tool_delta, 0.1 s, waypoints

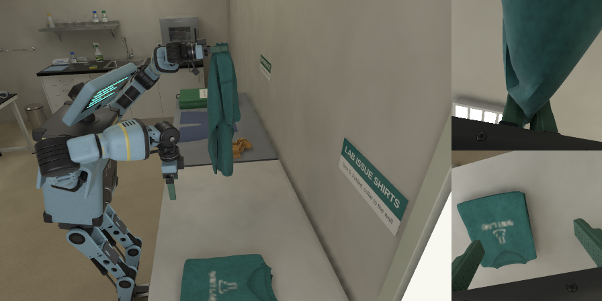R -204 616 825, 0 100 0, -9 0 100, 110. L -11 229 1253, 100 -4 9, -8 1 100, 9. Base. Camera 1042, -2 50 87, 100 3 0

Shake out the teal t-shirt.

R501500500500500500500 L548501528500500500495 B500500500
